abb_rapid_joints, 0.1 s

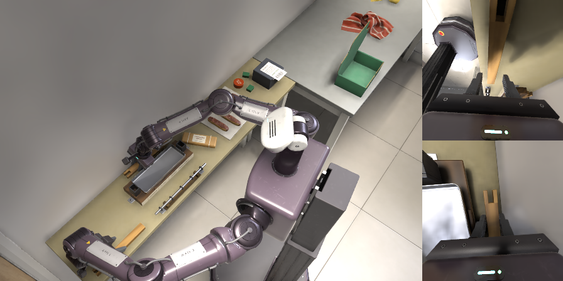R joints 96 -8 -123 52 -51 12 -101, 644 66 823, 31 12 -94, 94 -19 28, 29. L joints 108 61 -132 71 -67 51 1, 483 389 857, -9 -57 -82, 99 -16 0, 46. Torso joints 664. Base. Camera -26 623 2230, 27 -49 -83, -86 -51 2
T_ROB_R: MoveAbsJ [96.5,-8.0,-123.5,52.3,-51.0,11.5,-101.4], vmax, fine, tool0;
T_ROB_R: g_MoveTo 29.0;
T_ROB_L: MoveAbsJ [107.9,61.2,-131.6,71.0,-67.2,51.1,1.0], vmax, fine, tool0;
T_ROB_L: g_MoveTo 45.7;
Set_torso [664.1];
Set_base [0.0,0.0,0.0];

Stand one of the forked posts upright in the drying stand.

T_ROB_R: MoveAbsJ [100.5,-3.1,-120.3,60.7,-51.5,9.5,-99.4], vmax, fine, tool0;
T_ROB_R: g_MoveTo 19.2;
T_ROB_L: MoveAbsJ [108.1,61.5,-131.6,71.4,-67.3,50.9,1.1], vmax, fine, tool0;
